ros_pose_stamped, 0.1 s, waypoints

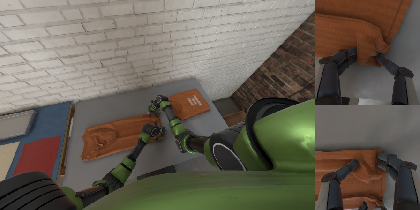R 531 -98 20, 0 0 -100, -2 -100 0, 45, tips 0 -29 144, 12 33 145, -12 32 146. L 330 -99 20, 0 0 -100, 12 -99 0, 45, tips 0 30 144, 12 -33 146, -12 -32 146. Base. Head -15 58. Camera 99 -18 901, 51 -14 -85, -26 -97 0
right_pose: {position: {x: 0.5308, y: -0.0976, z: 0.0203}, orientation: {x: -1.000, y: 0.010, z: -0.001, w: 0.002}}
right_gripper: {position: 0.0446}
right_thumb: {thumb_x: 0.0000, thumb_y: -0.0293, thumb_z: 0.1437}
right_index: {index_x: 0.0115, index_y: 0.0329, index_z: 0.1453}
right_middle: {middle_x: -0.0115, middle_y: 0.0318, middle_z: 0.1458}
left_pose: {position: {x: 0.3297, y: -0.0987, z: 0.0203}, orientation: {x: 0.998, y: 0.061, z: 0.000, w: 0.001}}
left_gripper: {position: 0.0448}
left_thumb: {thumb_x: 0.0000, thumb_y: 0.0295, thumb_z: 0.1442}
left_index: {index_x: 0.0115, index_y: -0.0326, index_z: 0.1459}
left_middle: {middle_x: -0.0115, middle_y: -0.0322, middle_z: 0.1456}
base: {forward: 0.0000, left: 0.0000, turn_left: 0.000}
head: {pan: -0.260, tilt: 1.013}

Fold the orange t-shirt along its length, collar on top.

right_pose: {position: {x: 0.5310, y: -0.0903, z: 0.0197}, orientation: {x: -1.000, y: 0.010, z: -0.001, w: 0.003}}
right_gripper: {position: 0.0373}
right_thumb: {thumb_x: 0.0000, thumb_y: -0.0287, thumb_z: 0.1448}
right_index: {index_x: 0.0115, index_y: 0.0288, index_z: 0.1460}
right_middle: {middle_x: -0.0115, middle_y: 0.0283, middle_z: 0.1458}
left_pose: {position: {x: 0.3284, y: -0.0916, z: 0.0185}, orientation: {x: 0.998, y: 0.063, z: 0.002, w: 0.001}}
left_gripper: {position: 0.0371}
left_thumb: {thumb_x: 0.0000, thumb_y: 0.0288, thumb_z: 0.1447}
left_index: {index_x: 0.0115, index_y: -0.0285, index_z: 0.1458}
left_middle: {middle_x: -0.0115, middle_y: -0.0282, middle_z: 0.1456}
base: {forward: 0.0000, left: 0.0002, turn_left: 0.000}
head: {pan: -0.249, tilt: 1.014}
